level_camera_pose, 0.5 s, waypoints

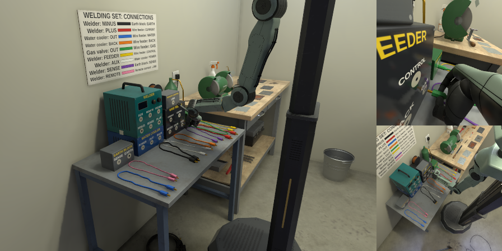R -3 650 1620, -37 90 22, 53 1 85, 3, tips 21 40 127, 24 70 130, 8 54 76, -14 51 67. Base. Camera 1480, 0 37 93, 100 0 0
R499662655463590522553501585003t500500500i500500500m500500500r500500500 B500500500

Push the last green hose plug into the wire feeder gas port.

R498663656463590522553501585000t505523488i505478486
